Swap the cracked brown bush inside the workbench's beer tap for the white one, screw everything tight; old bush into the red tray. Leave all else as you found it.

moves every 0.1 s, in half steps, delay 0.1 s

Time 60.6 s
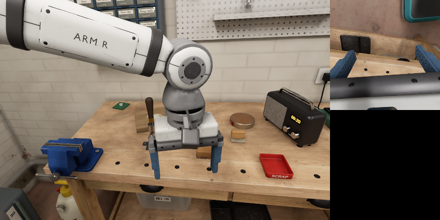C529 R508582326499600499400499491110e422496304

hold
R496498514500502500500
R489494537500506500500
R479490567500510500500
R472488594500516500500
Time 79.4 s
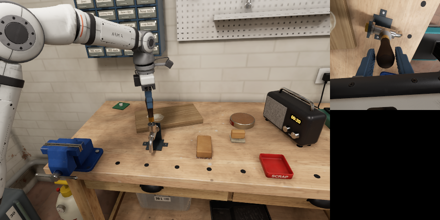C529 R481588418500600499509499400036e430508343

R500500500500628500500
R500500500500628500500
R500500500500628500500
R500500500500628500500
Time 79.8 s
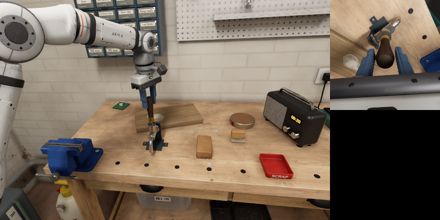C529 R481588418500600499428499431036e430508343

R500498500500626500500
R500500500500626500500
R500500500500628500500
R500500500500628500500
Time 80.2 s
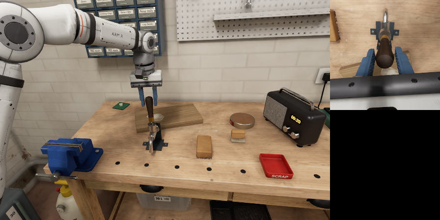C529 R481588418500600499401500513036e430508342

R500498500500628500500
R500500500500628500500
R499500498500628500500
R500500500501626502500
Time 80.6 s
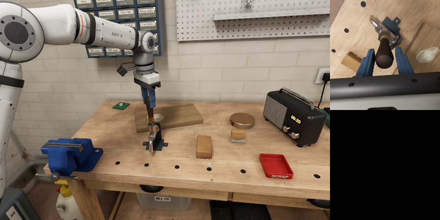C529 R481588418500600499449501586036e430508343

R500498500501626502500
R502500499500628500500
R500500500500628500500
R500500500500628500500
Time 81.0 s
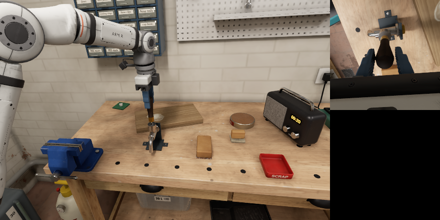C529 R481588418500600499535501594036e430508343

R500500500500628500500
R500500500500628500500
R500500500500626500500
R500498500500618500483
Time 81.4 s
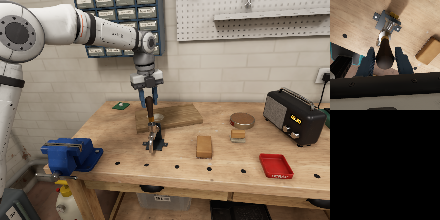C529 R481588418500600499595500531036e430508343

R500498500500578500500
R500500500500534500500
hold
hold
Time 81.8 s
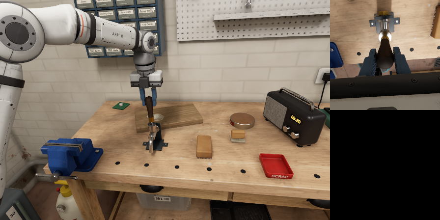C529 R481588418500600499599500485030e430508343

hold
hold
R499500498500450500500
R499500498500400500500
R499500498500374500500
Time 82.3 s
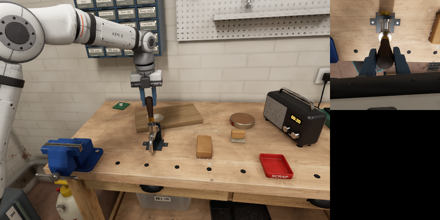C529 R481588418500600499600500507029e430508343

R500500500500372500500
R500500500500372500500
R500500500500372500500
R500500500500372500500
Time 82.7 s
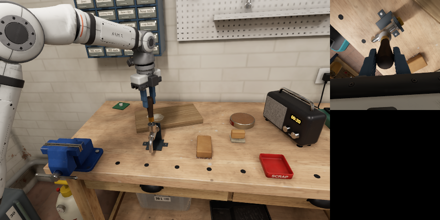C529 R481588418500600499557501582029e430508343

R500500500500372500500
R500500500500372500500
R501500502500372500500
R501500502500372500500
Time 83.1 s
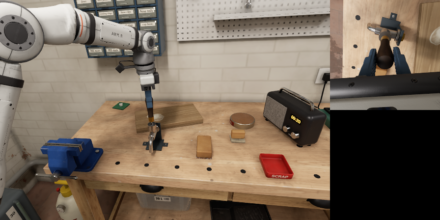C529 R481588418500600499471501596029e430508343

R501500502500372500500
R501500502500372500500
R501500502500374500500
R500500503500374500500
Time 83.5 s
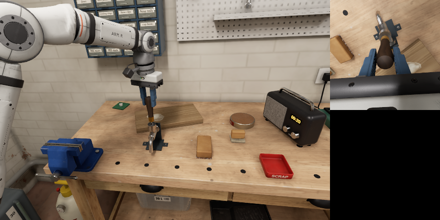C529 R481588417500600499407500537029e430508342

R500500503500372500500
R500500503500372500500
R500500503500372500500
R498500501500372500500
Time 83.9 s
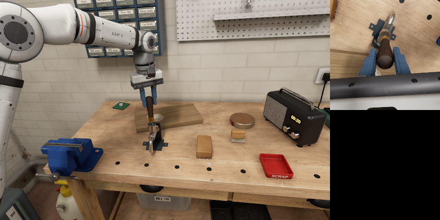C529 R481588417500600499413500451029e430508342

R498500501500372500500
R498500501500372500500
R498500501500372500500
R498500501500372500500
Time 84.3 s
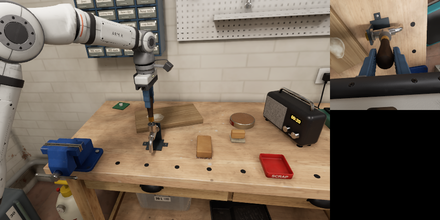C529 R481587418500600499485499401029e430508342

R497500500500380500510
R497500500500422500507
R497500500500478500500
R500500500500546500500
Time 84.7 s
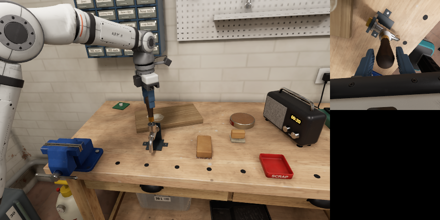C529 R481588418500600499550499413039e430508342

R500500500500596500500
R500500500500622500500
R500500500500626500500
R502500499500628500500
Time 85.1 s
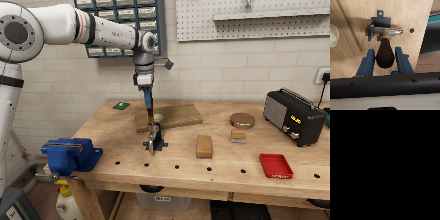C529 R481588418500600499487499401036e430508342

R502500499500628500500
R500498500500628500500
R500498500500628500500
R500500500500628500500
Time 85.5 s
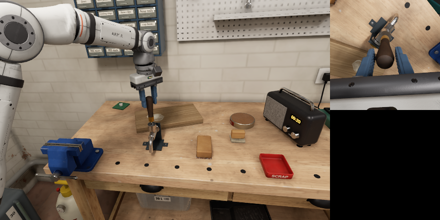C529 R481588418500600499414500449036e430508342

R500500500500628500500
R500500500500626500500
R500500500500626500500
R500500500500628500500
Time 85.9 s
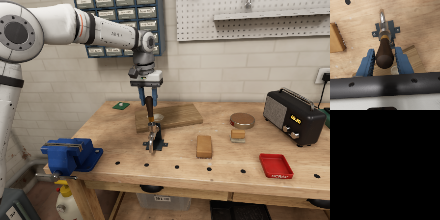C529 R481588418500600499406501535036e430508342

R500500500501628502500
R500498500501628502500
R500498500500628500500
R500500500500628500500
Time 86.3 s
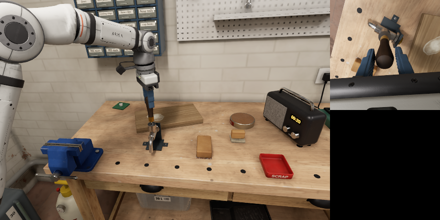C529 R481587418500600500470500595036e430508342

R500500500500626500500
R500500500500626500500
R500500500500628500500
R500500500500628500500
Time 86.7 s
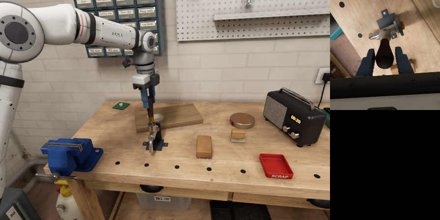C529 R481588418500600499555501583036e430508343

R499500498500628500500
R499498498500628500500
R500500500500618500483
R500500500502578499500
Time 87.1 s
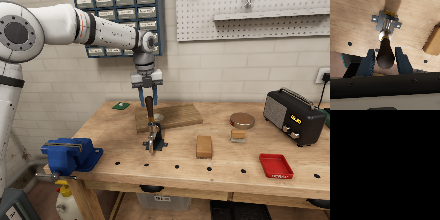C529 R481587418500600499600500509036e430508343

R500500500502524499500
R500498500500456500500
R499498498500404500500
R499498498500378500500
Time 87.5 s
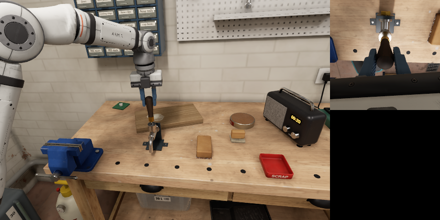C529 R481588418500600500600500507030e430508342

R500498500500372500500
R500498500500372500500
R500496500500372500500
R500496500500372500500
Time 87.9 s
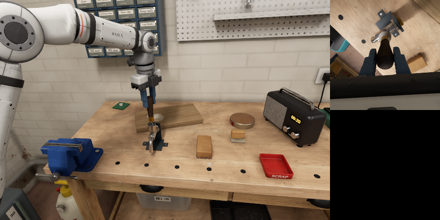C529 R481588418500600500557501582030e430508342

R500494500500372500500
R500494500500372500500
R500492500500372500500
R500492500500372500500
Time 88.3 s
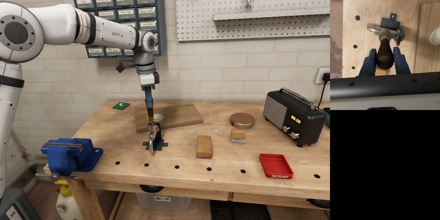C529 R481588418499600499471501596030e430508342

R501492502502372499500
R501492502502374499500
R501492502502374499500
R500492503500372500500
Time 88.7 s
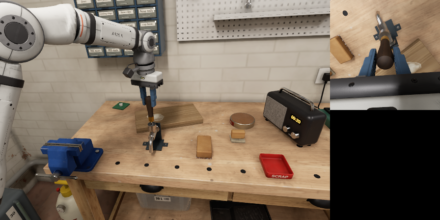C529 R481588417500600499407500538030e430508342

R500492503500372500500
R500492503500372500500
R498492501502372499500
R498492501501372502500
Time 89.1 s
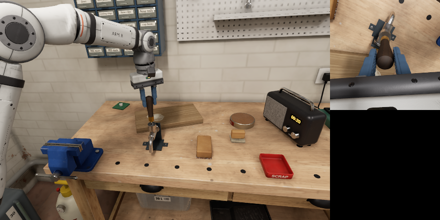C529 R481587417500600499413499451030e430508343

R498492501500372500500
R498492501500372500500
R498494501500372500500
R498498501500372500500
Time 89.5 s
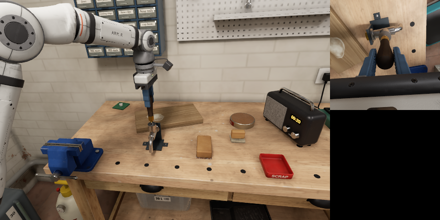C529 R481586418500600499485499401030e430508342

R500502500500380500500
R500500500501422502500
hold
R500498500
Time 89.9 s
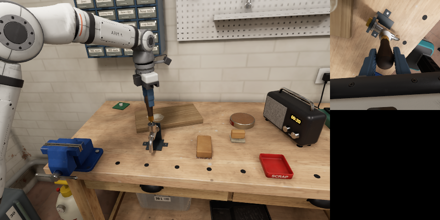C529 R481587418500600499550499414030e430508342

R500498500500500500500
R499496498
R494480499500508500500
R485466497500520500500
R456472489500548500500
